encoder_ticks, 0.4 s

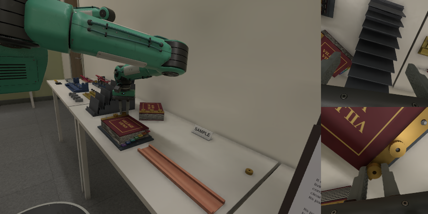R joints 79 24 -103 106 -105 77 -142, 493 -41 75, 0 0 -100, -73 68 0, 23. L joints 112 44 -99 108 107 -92 62, 543 198 363, 0 0 -100, 0 100 0, 110. Torso joints 689. Base. Camera 7 -773 395, 69 66 -31, 70 -71 6
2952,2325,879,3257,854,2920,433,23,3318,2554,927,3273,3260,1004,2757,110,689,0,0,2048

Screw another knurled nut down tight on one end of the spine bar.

2926,2331,910,3256,842,2941,750,0,3318,2554,927,3273,3260,1004,2757,110,689,0,0,2048
